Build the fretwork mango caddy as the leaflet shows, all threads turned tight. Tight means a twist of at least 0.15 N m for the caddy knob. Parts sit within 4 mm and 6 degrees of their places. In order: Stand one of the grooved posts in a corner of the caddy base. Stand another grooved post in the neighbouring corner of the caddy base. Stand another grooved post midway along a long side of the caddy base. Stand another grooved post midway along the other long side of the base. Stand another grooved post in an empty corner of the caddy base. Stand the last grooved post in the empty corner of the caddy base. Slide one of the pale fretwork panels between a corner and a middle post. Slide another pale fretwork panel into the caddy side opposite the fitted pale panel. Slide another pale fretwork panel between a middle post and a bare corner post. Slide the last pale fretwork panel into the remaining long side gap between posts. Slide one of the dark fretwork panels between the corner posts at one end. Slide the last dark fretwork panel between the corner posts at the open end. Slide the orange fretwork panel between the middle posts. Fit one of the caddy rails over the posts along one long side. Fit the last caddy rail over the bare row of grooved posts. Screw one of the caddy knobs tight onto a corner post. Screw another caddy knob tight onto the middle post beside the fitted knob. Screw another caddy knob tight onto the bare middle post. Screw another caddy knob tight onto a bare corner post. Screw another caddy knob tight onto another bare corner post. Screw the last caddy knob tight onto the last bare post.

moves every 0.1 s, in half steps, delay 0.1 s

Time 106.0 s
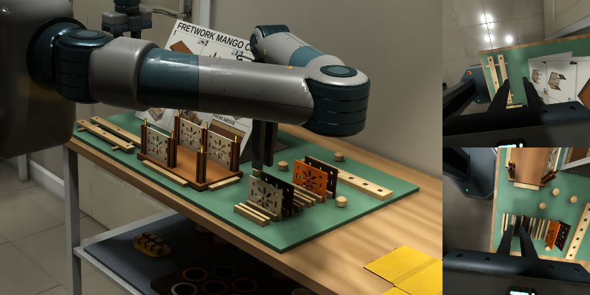C522 R528656611500600501573499568020e545589527 L441644730500600500574500567038e360580756

R505508487
R500502496500500500500
hold
hold
hold
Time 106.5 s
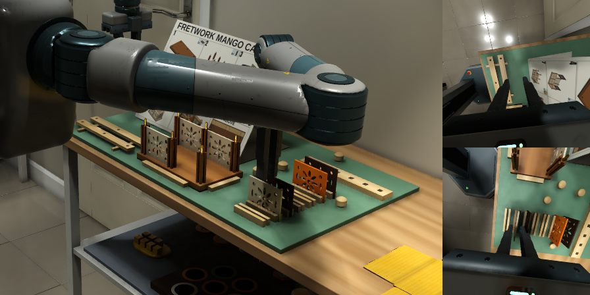C522 R529658609500600500573500568020e545589525 L441644730500600500574500567038e360580756

R498518499e501504507
R497538501500502500500e502512510
R497552501e502516510
R499550502
R498534499
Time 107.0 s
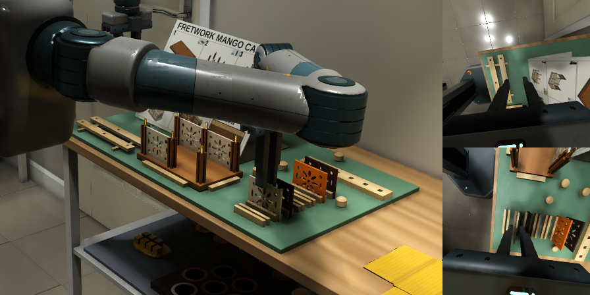C522 R529663609500600500574500567020e545590526 L441644730500600500574500567038e360579756

R498516499500500500500
hold
R498500499500500500480
hold
hold
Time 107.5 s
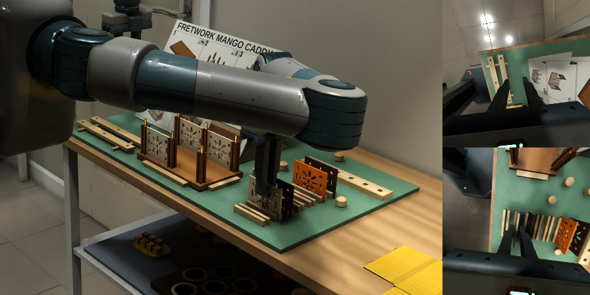C522 R529667609500600500574500567003e545592526 L441644730500600500574500567038e360579756

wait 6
R497498501
hold
hold
R498476499
R496448500
R487416507
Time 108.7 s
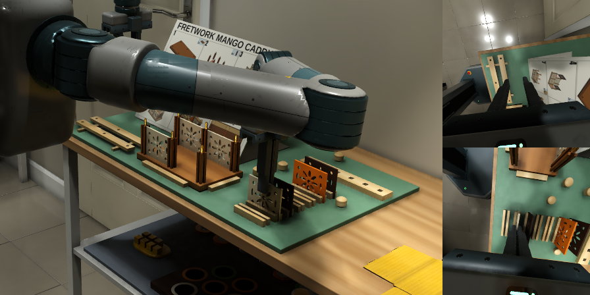C522 R529665609500600500574500567003e545592526 L441644730500600500574500567038e360579756

R474396520
R454390537e518452559 Le503500499
R434394553e522446586
R417408567
R406420575
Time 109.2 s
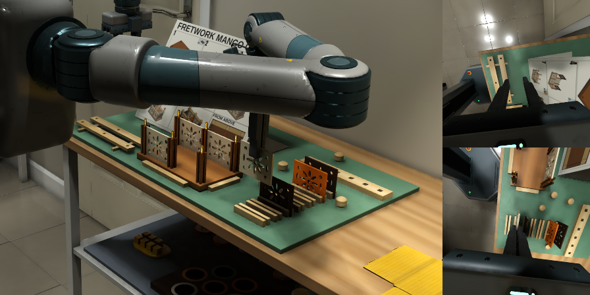C522 R521645617500600500574500567003e548582537 L441644730500600500574500567038e360579756

R399434580
R395446583
R392458585e500456654
R391468587
R392484585
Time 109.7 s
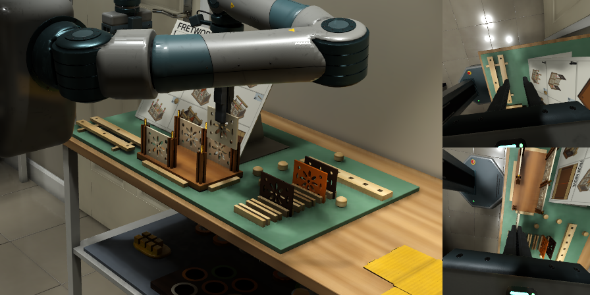C522 R501634634500600500574500567003e550573566 L441644730500600500574500567038e360579756

R397498579
R419516564
R443528544
R467526523
R485516508502498501500
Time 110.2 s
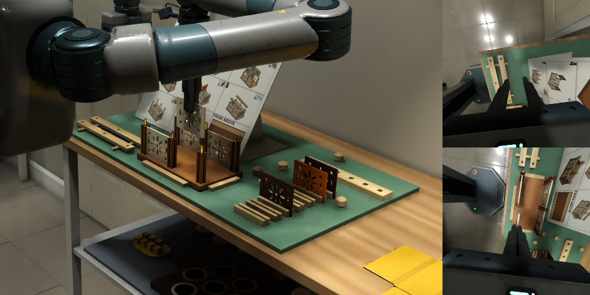C522 R486637646500600500574500567003e547573588 L441644730500600500574500567038e360579756

hold
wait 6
R501500498
hold
hold
R500510496
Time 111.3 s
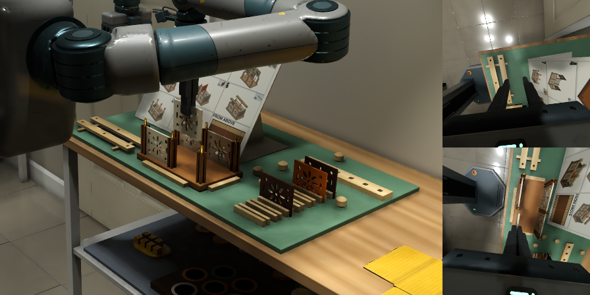C522 R485638646500600500574500568003e547573588 L441644730500600500574500567038e360579756

R500522496
R500532496
R499536497
R499534497
R498536499
